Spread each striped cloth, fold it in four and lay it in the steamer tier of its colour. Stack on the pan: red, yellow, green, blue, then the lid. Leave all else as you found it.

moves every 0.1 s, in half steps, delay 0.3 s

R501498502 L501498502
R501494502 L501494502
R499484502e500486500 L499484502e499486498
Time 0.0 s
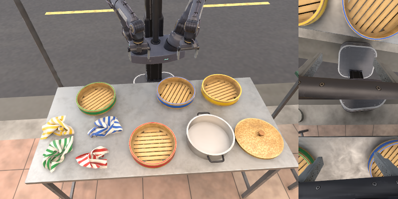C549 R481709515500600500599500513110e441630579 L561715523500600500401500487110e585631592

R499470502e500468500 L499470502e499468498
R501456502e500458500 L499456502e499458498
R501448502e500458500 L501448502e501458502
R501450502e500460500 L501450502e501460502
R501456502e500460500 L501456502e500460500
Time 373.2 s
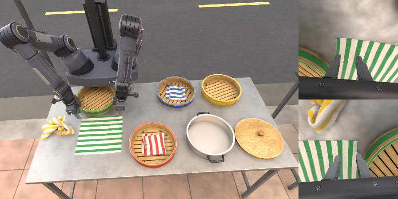C549 R389745426510599501486500599032e353615439 L449745431478597497512500401032e478613447

R507504444501504504500 L502504443502502491500
R506506434499502504500 L503504430502502491500e470514484
R506504434499502504500 L503504432502502491500e474518483
R508502433499502504500 L504504434499502490500e468520482
R506504434499504504500 L504504434499502490500
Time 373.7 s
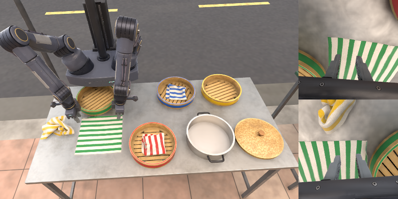C549 R390746416508600501488500599032e352619435 L449746421483598498511500401032e473614445

R506506436499504504500 L504504434501502489500
R506504436499502504500 L503504432501502489500
R506504436497502505500 L501504433500502492500
R506504434497502505500 L503504432500502492500
R506504434499502504500 L504504434499502490500
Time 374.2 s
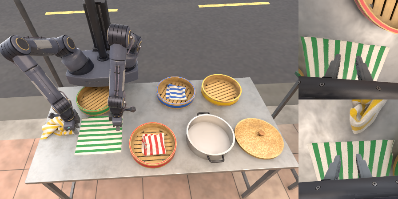C549 R392748397504600501491499600032e353628430 L450748402492600500509500400032e464621440

R505504438499502504500 L503502439499502490500
R504502463499502502500 L501500462500500494500
L501500489
hold
hold
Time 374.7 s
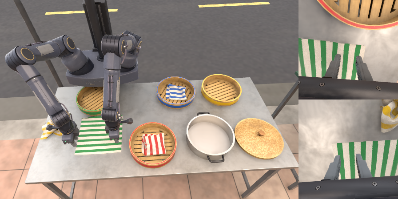C549 R393749381500600501493499600032e357636424 L451749386500600501508501400032e458629435

hold
hold
hold
L502498501
hold
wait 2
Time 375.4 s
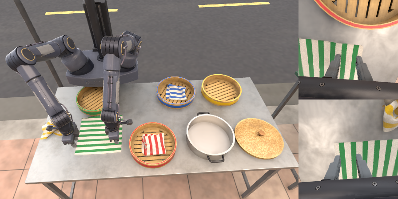C549 R393749381500600500493500600032e357635425 L451749385500600500508500400032e458629435

R502510491 L500510492
R501524481502500501500 L499524482500502500500
R500530479502502501500 L498532478502502501500
R501530483 L496530480502502501500
R502530487 L497530484
R501532489502500499500 L499532488500502500500
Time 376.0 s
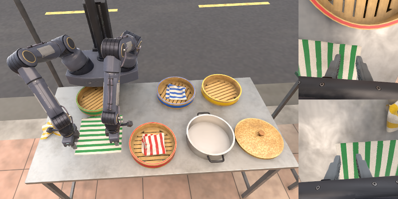C549 R393753378500600502493498600032e358641422 L451752382500600501507501400032e458635432

R501534489 L501534489
R500532494 L502532491
R499518498 L501520498
hold
R501498502
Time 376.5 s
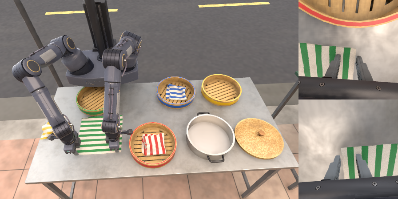C549 R394762374500600503494497600032e360650419 L450762378500600502506502400032e458645428

hold
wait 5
L501500502
R501500502 L501502502
R501504502 L501504502
R501506502 L501504502
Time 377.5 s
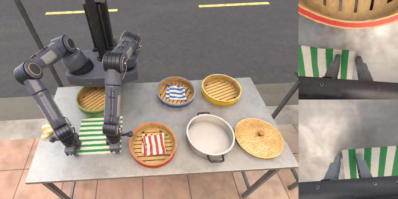C549 R394763374500600503494497600032e360650419 L450764378500600502506502400032e458645428

R501504502 L501506502
R501504502 L501506502
R501504502 L501506502
R501506502
hold
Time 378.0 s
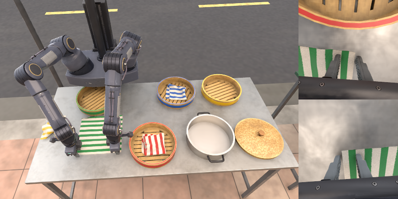C549 R394765374500600502494498600032e360651419 L450765378500600502506502400033e458646428

hold
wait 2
R499504504500500500493 L499504504500500500493
R500504506 L500504506
R500504508500500500488 L500504508500500500488
R500504513 L499504511
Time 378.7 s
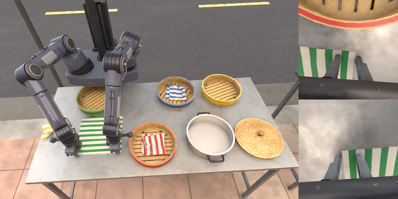C549 R394765374500600503494497600032e360652418 L450765378500600502506502400032e458647427

R499504511500500500494 L499504511500500500494
R499504511 L500504513
R499504511500500500495 L501504510501500502495
R500504513 L501504510
R499504511500500500495 L501504510500500500495
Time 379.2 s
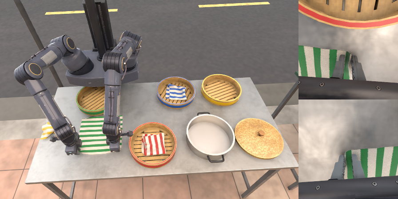C549 R394765376500600503494497600014e360651419 L450765380500600503506503400014e458645428

R499504511500500500495 L499504511
R498504509 L500504508
hold
R500504506 L502504506
L502504506500500500490
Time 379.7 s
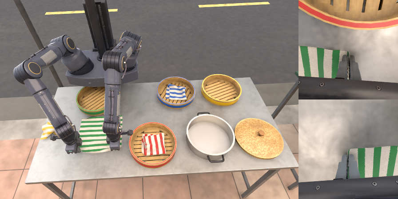C549 R394765378500600503494497600002e360650419 L450765381500600503506503400003e458645428

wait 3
R499506504
L501506504
R499504504
hold
L501504504
hold
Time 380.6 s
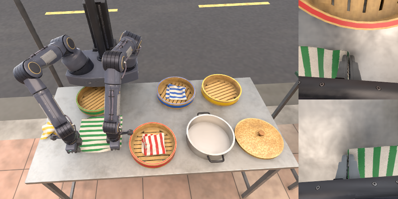C549 R394765378500600503494497600002e360649419 L450765381500600502506502400002e458644428

R499506504
hold
R499504504
hold
hold
L501506504
hold
L501504504
R499506504
hold
hold
R499504504
L501506504
hold
L501504504
hold
R499506504
hold
R499504504
L501506504
hold
L501504504
hold
R499506504
hold
hold
R499504504 L501506504
hold
hold
L501504504
hold
hold
hold
hold
hold
R499506502
L501506504
hold
R499504504
hold
L501504504
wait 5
Le491508498
Le473508501
Le462508505
Le457514504
Le456514506
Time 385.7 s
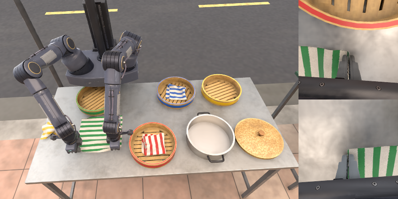C549 R394765378500600503494497600002e360649419 L450765381500600503506503400002e455644429

Le458516506
Le457518508
R500490506 L500492508
R500474513 L501474512
R500464515 L502462514
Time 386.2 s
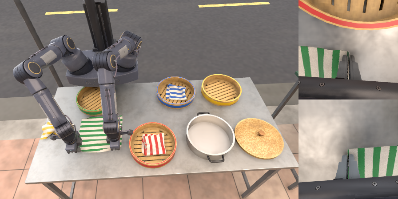C549 R394765378500600503494497600002e360649419 L450765381500600503506503400002e443647431

R501462516 L499460519e489470514
R499464519 L499466519
R500468521 L499470519
R500470523 L500470523
R500470523496500501500 L501470525498500499500
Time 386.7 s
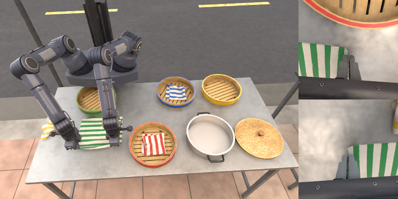C549 R393757381500600503494497600002e358641422 L450757385500600503506503400002e441639435

R499472525494502500500 L500472527496500499500
R498472530496500499500 L500472529496500499500
R497474532496500499500 L499474532496500499500
R497478534496500501500 L499476534494500500500
R498482536496500501500 L498482536
